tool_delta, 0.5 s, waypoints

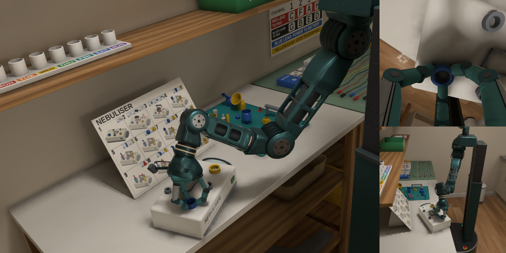R -94 735 930, 1 100 1, 61 -1 79, 30, tips 0 -24 151, 20 11 151, -21 12 151. Base. Camera 827, -6 47 88, 99 13 0

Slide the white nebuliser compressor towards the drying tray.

R546484499501501527485t500534480i460476467m540476466 B500500500
